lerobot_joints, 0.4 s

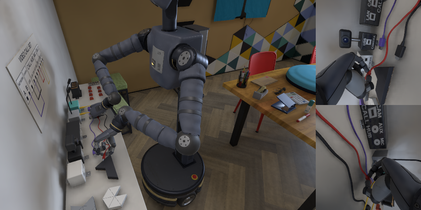R joints 70 24 -114 107 23 -102 81, 468 -169 16, 1 -62 -78, 100 3 -1, 1, tips 18 35 106, 18 57 108, 6 44 68, -10 40 61, -21 40 54. L joints 34 42 -64 118 -2 -83 27, 507 207 59, 28 55 -79, -90 45 0, 1, tips 17 -35 106, 18 -57 108, 7 -45 63, -10 -42 56, -22 -42 51. Torso joints 726. Base. Camera 523 799 710, -37 -74 -57, -89 46 -2
{"right_j1.pos": 69.5, "right_j2.pos": 24.4, "right_j3.pos": -113.6, "right_j4.pos": 106.5, "right_j5.pos": 23.5, "right_j6.pos": -102.1, "right_j7.pos": 80.8, "right_grip.pos": 1, "right_thumb_x.pos": 17.7, "right_thumb_y.pos": 34.8, "right_thumb_z.pos": 106.3, "right_index_x.pos": 18.4, "right_index_y.pos": 57.3, "right_index_z.pos": 107.7, "right_middle_x.pos": 6.3, "right_middle_y.pos": 43.7, "right_middle_z.pos": 67.8, "right_ring_x.pos": -9.9, "right_ring_y.pos": 40.1, "right_ring_z.pos": 60.6, "right_little_x.pos": -21.3, "right_little_y.pos": 39.8, "right_little_z.pos": 54.3, "left_j1.pos": 33.7, "left_j2.pos": 41.7, "left_j3.pos": -64.4, "left_j4.pos": 117.7, "left_j5.pos": -2.3, "left_j6.pos": -82.7, "left_j7.pos": 27.2, "left_grip.pos": 2, "left_thumb_x.pos": 17.4, "left_thumb_y.pos": -34.5, "left_thumb_z.pos": 106.3, "left_index_x.pos": 18.4, "left_index_y.pos": -57.3, "left_index_z.pos": 107.9, "left_middle_x.pos": 6.8, "left_middle_y.pos": -44.7, "left_middle_z.pos": 62.6, "left_ring_x.pos": -10.1, "left_ring_y.pos": -42.2, "left_ring_z.pos": 56.2, "left_little_x.pos": -21.8, "left_little_y.pos": -41.7, "left_little_z.pos": 51.3, "t1.pos": 726.5, "forward.pos": 0.0, "left.pos": 0.0, "turn_left.pos": 0.0}

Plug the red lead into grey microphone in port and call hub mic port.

{"right_j1.pos": 79.0, "right_j2.pos": 29.8, "right_j3.pos": -119.3, "right_j4.pos": 117.5, "right_j5.pos": 21.4, "right_j6.pos": -92.4, "right_j7.pos": 65.5, "right_grip.pos": 0, "right_thumb_x.pos": 17.9, "right_thumb_y.pos": 39.7, "right_thumb_z.pos": 103.3, "right_index_x.pos": 19.4, "right_index_y.pos": 52.3, "right_index_z.pos": 104.6, "right_middle_x.pos": 6.3, "right_middle_y.pos": 43.7, "right_middle_z.pos": 63.8, "right_ring_x.pos": -9.9, "right_ring_y.pos": 41.1, "right_ring_z.pos": 56.6, "right_little_x.pos": -21.3, "right_little_y.pos": 40.8, "right_little_z.pos": 52.3, "left_j1.pos": 39.1, "left_j2.pos": 44.2, "left_j3.pos": -69.6, "left_j4.pos": 121.0, "left_j5.pos": 6.1, "left_j6.pos": -66.1, "left_j7.pos": 13.6, "left_grip.pos": 0, "left_thumb_x.pos": 18.4, "left_thumb_y.pos": -42.5, "left_thumb_z.pos": 102.3, "left_index_x.pos": 19.4, "left_index_y.pos": -49.3, "left_index_z.pos": 103.9, "left_middle_x.pos": 6.8, "left_middle_y.pos": -44.7, "left_middle_z.pos": 63.0, "left_ring_x.pos": -10.2, "left_ring_y.pos": -42.4, "left_ring_z.pos": 55.8, "left_little_x.pos": -21.2, "left_little_y.pos": -40.9, "left_little_z.pos": 51.9, "t1.pos": 726.2, "forward.pos": 0.0, "left.pos": 0.0, "turn_left.pos": 0.0}
